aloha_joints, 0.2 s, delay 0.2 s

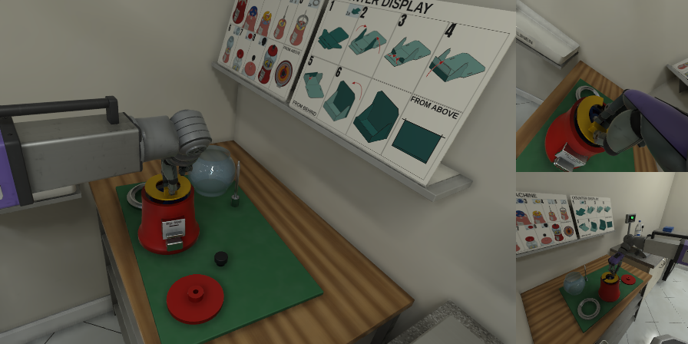R joints 21 88 131 39 -79 -78, 679 -108 190, 1 5 -100, 60 80 4, 7, tips 13 38 122, 23 59 122, 5 60 122, -8 29 65, -17 31 57. Torso joints 706. Base. Camera 203 -587 646, 76 40 -51, 53 -84 12
[0.361, 1.537, 0.131, 0.676, -1.379, -1.357, 0.07, 0.013, 0.038, 0.122, 0.023, 0.059, 0.122, 0.005, 0.060, 0.122, -0.008, 0.029, 0.065, -0.017, 0.031, 0.057, 0.706, 0.000, 0.000, 0.000]

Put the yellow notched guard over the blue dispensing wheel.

[0.381, 1.505, 0.128, 0.737, -1.361, -1.412, 0.00, 0.015, 0.055, 0.115, 0.022, 0.050, 0.119, 0.005, 0.048, 0.117, -0.008, 0.029, 0.063, -0.016, 0.031, 0.058, 0.706, 0.000, 0.000, 0.000]
